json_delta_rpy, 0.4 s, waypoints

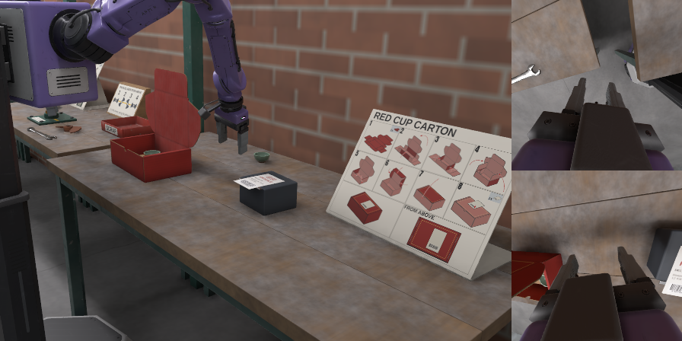R 445 -350 133, 26 19 -95, -5 -98 -21, 75. L 305 423 143, 14 -1 -99, -60 -80 -8, 40. Base. Camera -601 -1311 509, 73 61 -31, 64 -77 2

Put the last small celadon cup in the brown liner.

{"right": {"position": {"x": 155.8, "y": 32.6, "z": -24.5}, "rotation": {"roll": -8.5, "pitch": -5.0, "yaw": 3.4}}, "left": {"position": {"x": 0.5, "y": 1.1, "z": -1.1}, "rotation": {"roll": -0.1, "pitch": 0.1, "yaw": 0.0}}}
